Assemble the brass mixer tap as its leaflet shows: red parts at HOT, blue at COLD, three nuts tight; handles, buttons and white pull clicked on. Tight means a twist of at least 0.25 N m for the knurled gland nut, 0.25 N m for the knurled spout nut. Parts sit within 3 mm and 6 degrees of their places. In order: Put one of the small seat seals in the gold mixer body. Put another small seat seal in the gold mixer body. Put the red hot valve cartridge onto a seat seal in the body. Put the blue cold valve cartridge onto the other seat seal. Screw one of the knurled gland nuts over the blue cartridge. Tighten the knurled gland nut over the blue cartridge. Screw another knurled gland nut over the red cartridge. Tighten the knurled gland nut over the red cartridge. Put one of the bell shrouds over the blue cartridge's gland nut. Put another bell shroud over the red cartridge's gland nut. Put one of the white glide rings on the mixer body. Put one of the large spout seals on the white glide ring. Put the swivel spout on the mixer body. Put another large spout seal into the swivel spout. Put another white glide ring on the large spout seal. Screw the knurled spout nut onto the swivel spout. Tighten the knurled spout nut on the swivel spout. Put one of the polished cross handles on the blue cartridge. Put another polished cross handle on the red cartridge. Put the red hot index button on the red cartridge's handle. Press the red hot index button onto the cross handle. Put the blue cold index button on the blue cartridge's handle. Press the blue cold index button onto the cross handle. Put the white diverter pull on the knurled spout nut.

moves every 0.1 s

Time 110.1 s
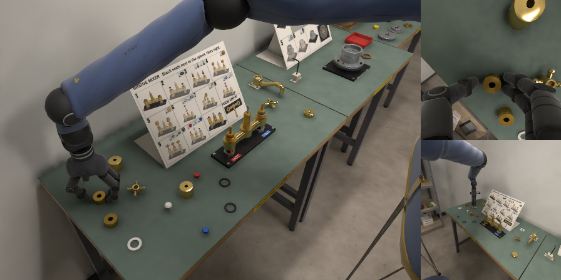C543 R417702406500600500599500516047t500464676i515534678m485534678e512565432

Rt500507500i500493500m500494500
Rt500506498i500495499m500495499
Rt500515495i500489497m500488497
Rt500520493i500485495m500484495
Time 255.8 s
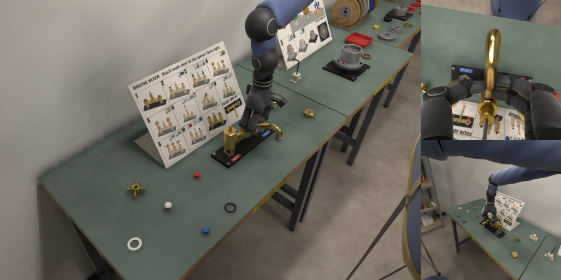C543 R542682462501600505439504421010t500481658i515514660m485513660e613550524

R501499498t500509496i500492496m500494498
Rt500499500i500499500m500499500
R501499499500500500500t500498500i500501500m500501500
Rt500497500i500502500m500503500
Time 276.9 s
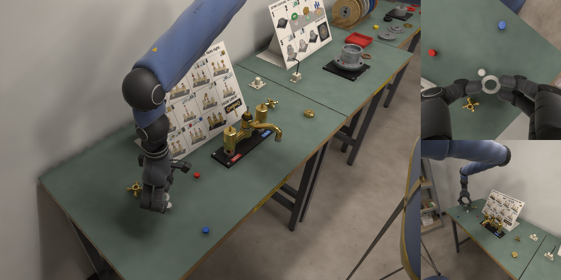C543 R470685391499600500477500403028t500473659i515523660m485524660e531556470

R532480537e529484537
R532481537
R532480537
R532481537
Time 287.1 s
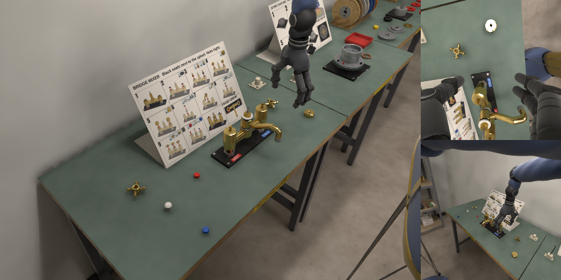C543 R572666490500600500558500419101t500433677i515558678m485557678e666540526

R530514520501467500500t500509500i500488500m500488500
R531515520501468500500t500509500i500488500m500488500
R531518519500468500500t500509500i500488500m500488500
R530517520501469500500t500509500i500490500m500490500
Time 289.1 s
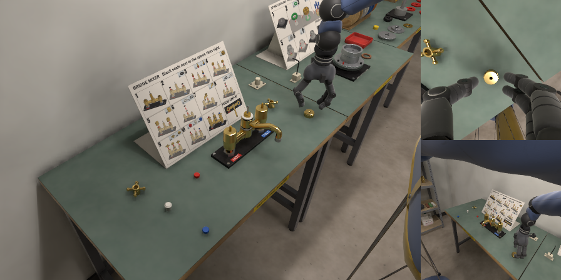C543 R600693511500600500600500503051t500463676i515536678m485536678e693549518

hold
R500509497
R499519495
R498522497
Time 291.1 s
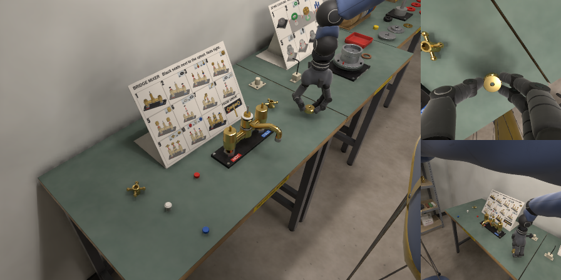C543 R598696509500600500600500506029t500475675i515526677m485526677e689550520

R474463483500483500500t500515495i500487496m500487496
R466463478500477499500i500487496
R462465476500473499500t500514496i500488497m500488497
R462468476500470499500t500513496
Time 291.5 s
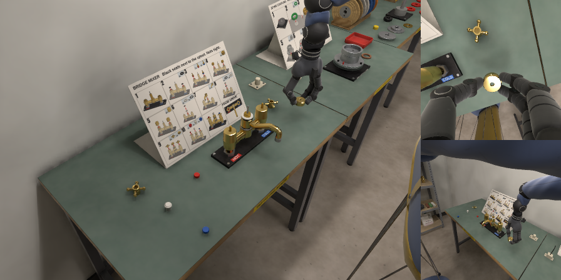C543 R583679500500600501590500543029t500474676i515526677m485526678e680548523

R461469475500468500500i500489497m500489497
R461470474499468500500t500513496m500490497
R461471473499467499500t500512496i500490497
R459472474500467500500t500511496i500491497m500491497
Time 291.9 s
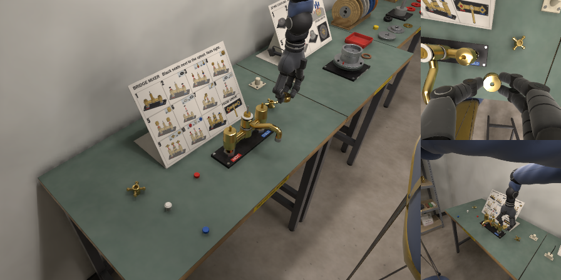C543 R566667489500600500558500581029t500474676i515526678m485526678e662544526

R458474473500468500500e451486504
R458475473500470500500
R458476473500472500500t500511497i500492498m500492498
R459480472500475500500
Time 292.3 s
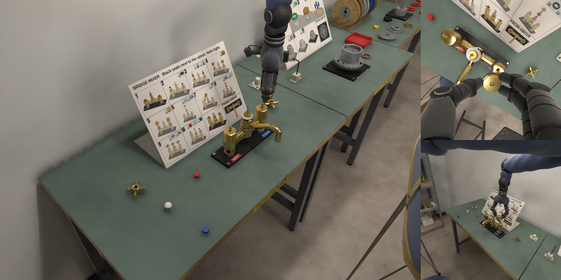C543 R547657477500600500517500599030t500474676i515526678m485526678e639538527

R461485474500482500500e453490496
R465492478500488500500e458494495
R476503484500494500500e472500497
R488513490t500510497
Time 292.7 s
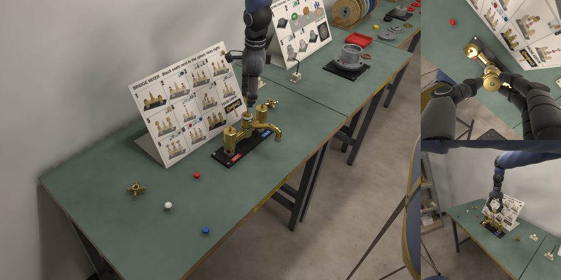C543 R534657469501600500502499600030t500474676i515526678m485526678e620535525

R496517496t500509497i500492498m500492498
R500516499m500493498
R501509499i500493498
hold
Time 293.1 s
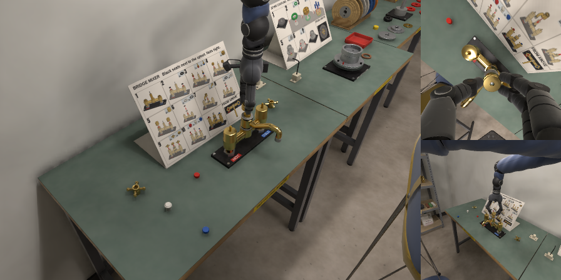C543 R533663469500600500502500600030t500474676i515526678m485526678e617539525

R500499498
hold
hold
hold
R501498499
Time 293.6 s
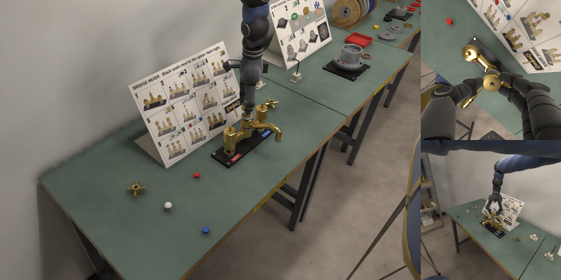C543 R533663469500600500502500600030t500474676i515526678m485526678e617539525

R502497498
hold
hold
hold
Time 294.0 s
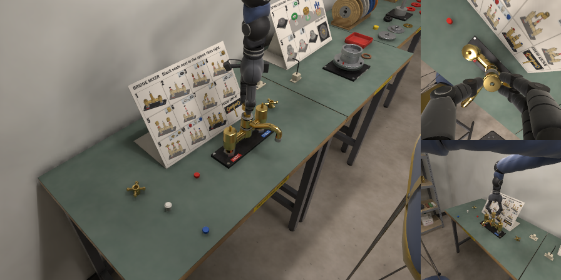C543 R534663469500600500502500600030t500474676i515526678m485526678e618539525

R501500499
R501501498
R501502498
R501504498
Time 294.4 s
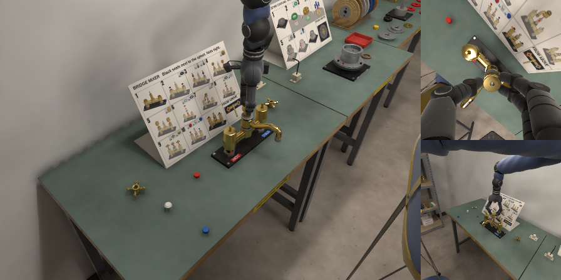C543 R534664469500600500502500600030t500474676i515526678m485526678e618540525

R501505499
R501505499
R501505498
R501506498
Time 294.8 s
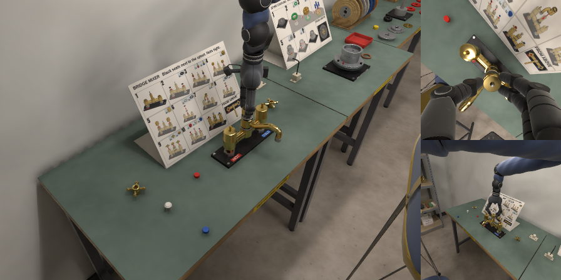C543 R534667469500600500502500600030t500474676i515526678m485526678e617541525

R501506499
R501505499
hold
hold
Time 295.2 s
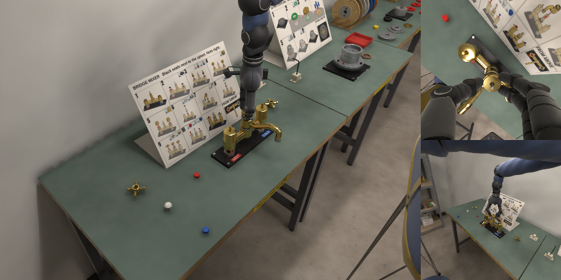C543 R534669469500600500502500600030t500474676i515526678m485526677e617542525

R501501498500511500500t500510497i500492498m500492498
R501501498500524500500
R501501499500536500500
R500501499500544500500e502504501
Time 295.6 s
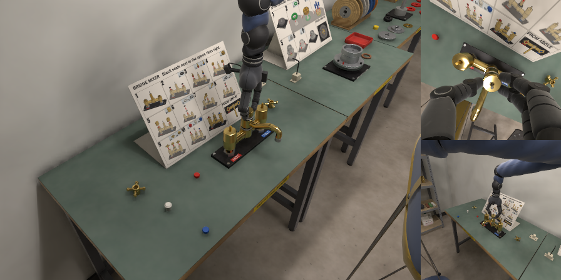C543 R534669469500600500534500594029t500474676i515526678m485526677e617544525

R500501499499547500500
R500501499499547500500
R501501499500547500500e502506500
R500500499500547500500
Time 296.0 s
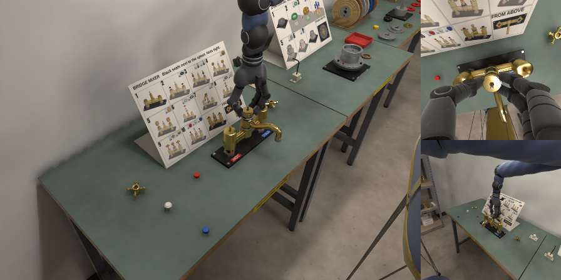C543 R533669469500600500591500542029t500474676i515526677m485526677e618545525

R500500499500547500500
R501500499500548500500e502506500
R500500499500548500500
R500500499500547500500
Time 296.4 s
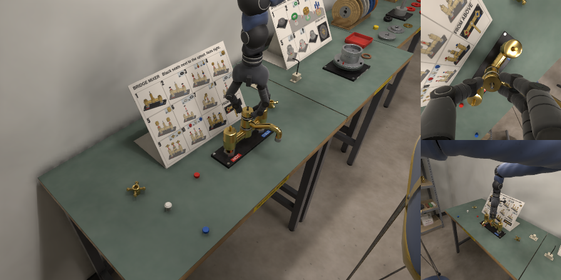C543 R533669470500600500596500472029t500474676i515526678m485526678e619547525

R501500499499547500500e504507500
R501500499499547500500
R501500499500547500500e503506500
R501500499500548499500
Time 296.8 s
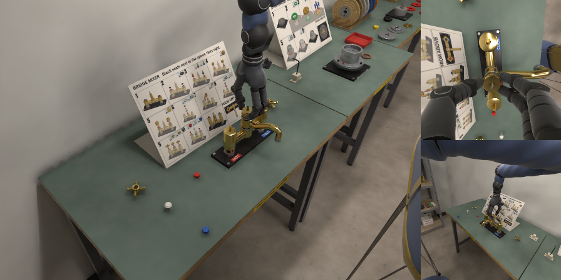C543 R533669470500600500554500416029t500474676i515526678m485526678e620549525

R501500499500548500500e502503500
R501500499500547500500
R501499499500547500500
R501499499500547500500
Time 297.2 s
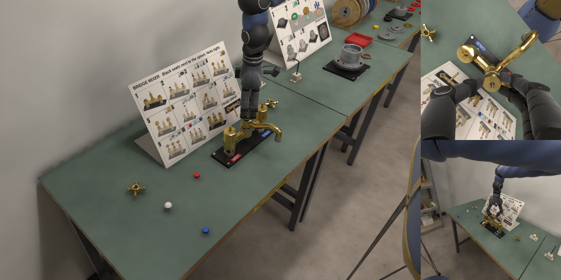C543 R534669470500600500486500401029t500474676i515526678m485526678e621551525

R501500499500547500500e503506500
R501499499500548500500
R501499499500547500500e503504500
R501499499500547500500
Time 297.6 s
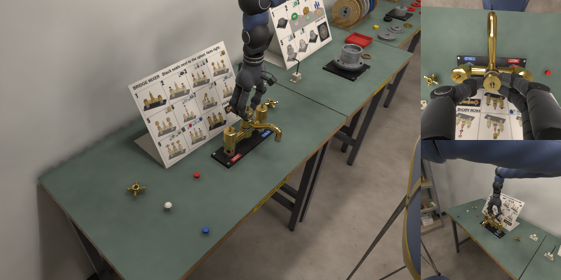C543 R534669470500600500425500434029t500474676i515526678m485526678e621553525

R501499499500547500500
R501499499500547500500e503504500
R501499499500547500500
R501499499500547500500
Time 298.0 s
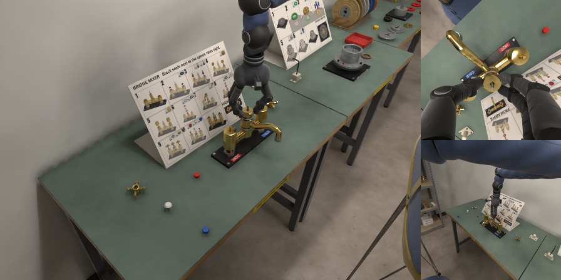C543 R534669470500600500400500499029t500474676i515526678m485526678e622555525

R501499499500547500500e503504500
R501499499500545500500e500496500
R501499498500539500500e495482500
R501499498500528500500e494478500
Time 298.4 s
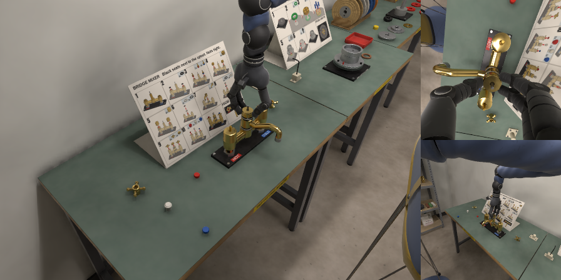C543 R534669469500600500418500558029t500474676i515526678m485526678e621552525

R501498499500513500500
hold
hold
R501499499t500505499i500496499m500496499
R501499499500499500500t500501500i500499500m500499500
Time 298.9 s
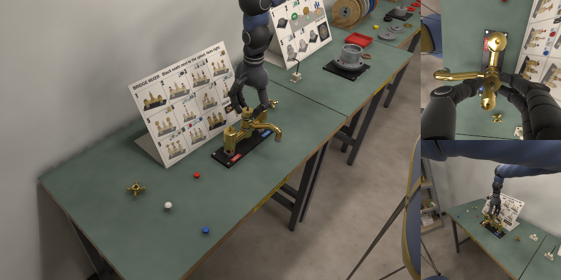C543 R534669469500600500422500563030t500473676i515526678m485526678e620549525

R501499499500495500500t500499500i500501500m500501500
R501499499500488500500t500497500i500503500m500503500
R501499499501476500500t500496500i500503500m500504500e500498500
R500499499501464500500i500503500
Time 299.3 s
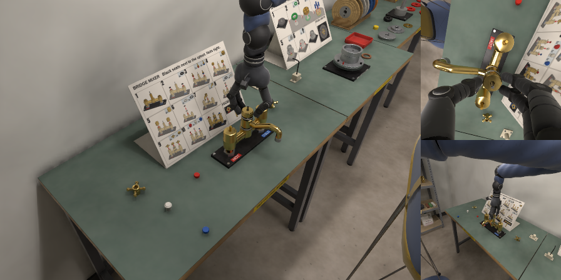C543 R535669470500600500408500540037t500470676i515530678m485529678e620548525

R500498499500457500500e500495500
R500498499500454500500t500499500m500501500
R500498499500453500500t500499500m500501500
R500499499500452500500t500499500m500501500e502497500
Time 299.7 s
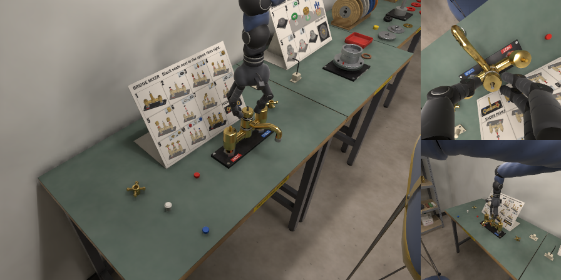C543 R534669470500600500404500471040t500468677i515531678m485531678e619547525

R500499500500452501500t500499500m500501500
R499498500501453501500t500499500e499495500
R499498499501453500500
R499498498500453500500
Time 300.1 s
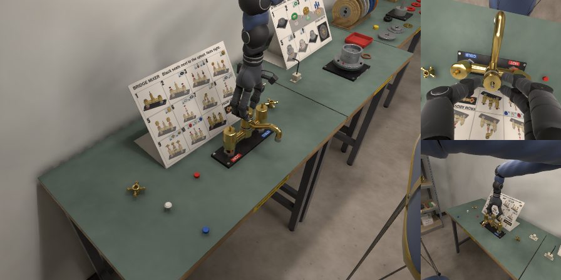C543 R534669470500600500448500415041t500467677i515532678m485531678e618544525

R500499498500453500500e500497500
R500499499501453500500
R499498499501452500500e498495500
R500498498500452500500
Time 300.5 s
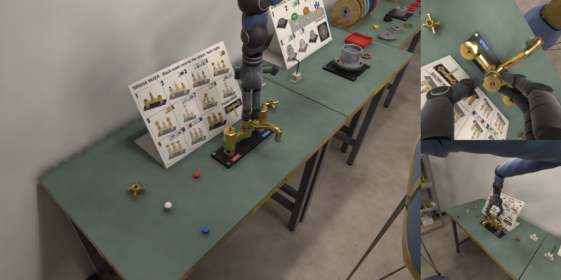C543 R534669470500600500518500402042t500467677i515532678m485531678e617542525

R499498498500453501500e499495499
R499499498500453501500
R500498498501453500500e497496499
R500498497501453500500
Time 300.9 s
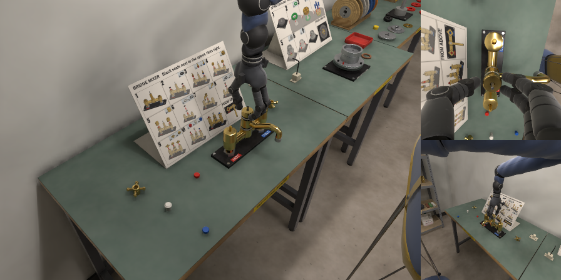C543 R533669470500600500572500431042t500467677i515532678m485531678e616540524

R500499497500453500500e497494499
R501499497500452500500
R500498497500452501500
R501499497500453500500e500497500
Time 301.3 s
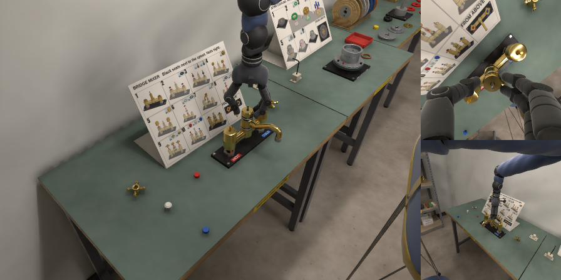C543 R533669469500600500600500506042t500467677i515532678m485531678e615537524

R501499498500453500500
R501498498500453501500e500495499
R501498498501453501500
R501498498501453500500e497493499
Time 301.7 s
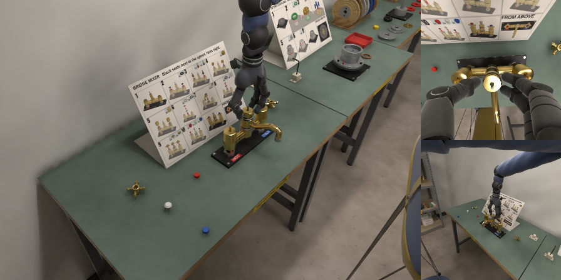C543 R534669469500600500571500570042t500467677i515532678m485531678e614535524

R501498498500453500500
R501498498500453500500
R502499498500453500500e501496500
R501499498500454500500
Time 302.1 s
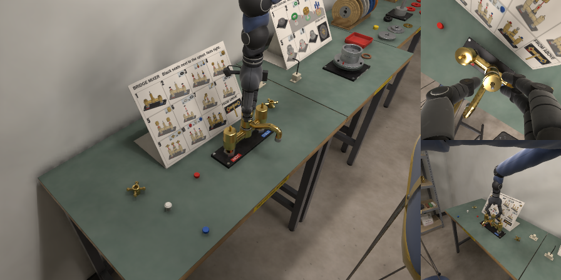C543 R534669469500600500507500600042t500467677i515532678m485531678e612532523

R502499499500459500500e499494499
R501498499500470501500
R501498498500485501500
hold
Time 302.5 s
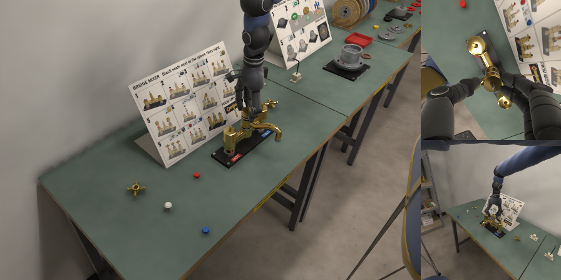C543 R534669469500600500471500596042t500467677i515532678m485531678e612530523

hold
R500499499
Rt500505500i500495500m500495500
hold
Rt500505500i500495500
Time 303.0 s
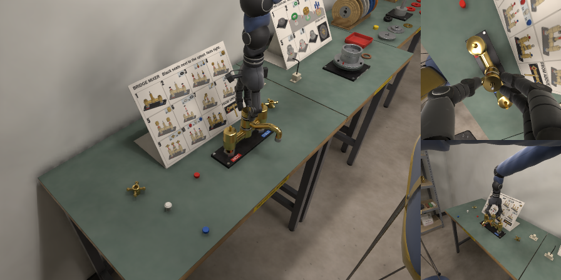C543 R534669469500600500471500596037t500469677i515530678m485529678e612530523

Rt500501500i500499500m500499500
R500498498500502500500t500504499i500497499m500497499
R500498498500503500500t500510496i500492497m500492497
R500498498500509500500t500516494i500487496m500487496
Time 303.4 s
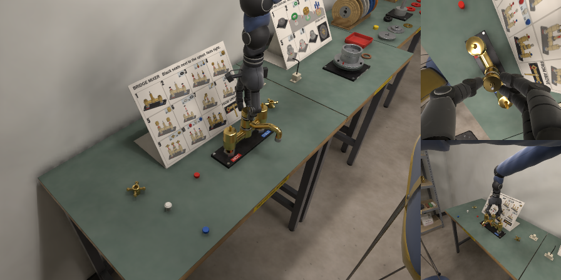C543 R534669469500600500473500596031t500474676i515527678m485527678e612530523

R500498498500521500500i500487496
R500498498500532499500t500516494i500486496m500486496
R500498498500540499500e501505501
R500498498500545500500
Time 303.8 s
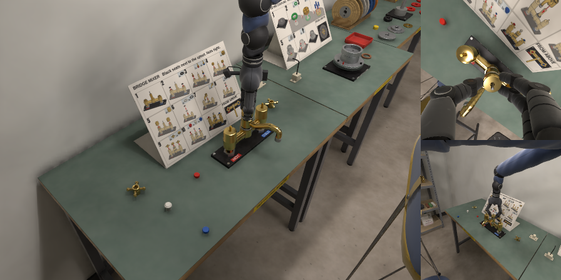C543 R534669469500600500518500598029t500475675i515526677m485526677e612532523

R500498499500547500500
R500498499500547500500e504508501
R500498499500547500500
R500498499500547500500t500515495i500488497m500488497e503505501
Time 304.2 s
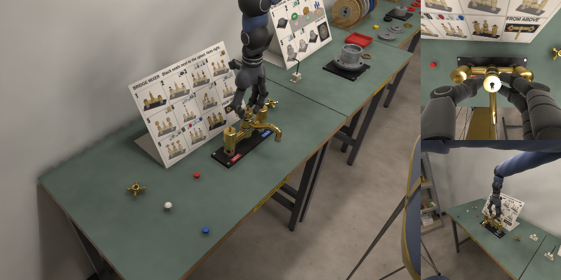C543 R533669469500600500578500563028t500474675i515526677m485526677e614535524

R500498499500547500500
R500498499500547500500
R501498499500547500500e505509501
R500498499500547500500t500514496i500489497m500489497
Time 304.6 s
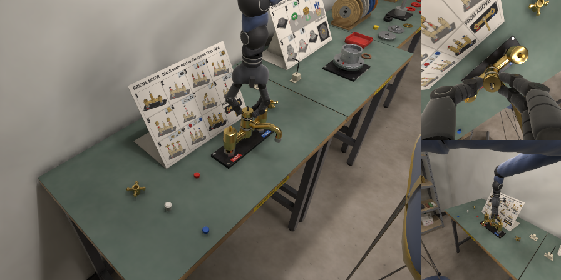C543 R533669470500600500600500496029t500474676i515525678m485526678e615537524

R500498499500547500500t500513496e504507501
R501498499499547500500
R501498499499547500500t500512496i500490497m500490497e505504501
R501498499500547500500i500491497
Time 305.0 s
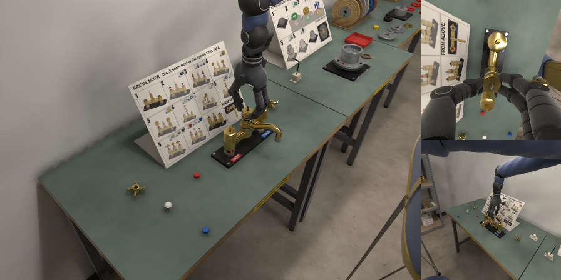C543 R533669470500600500573500431029t500474676i515525678m485526678e616540524

R501499499500547500500t500511496m500491497
R501498499500547500500
R501498499500547499500
R501498499500547499500
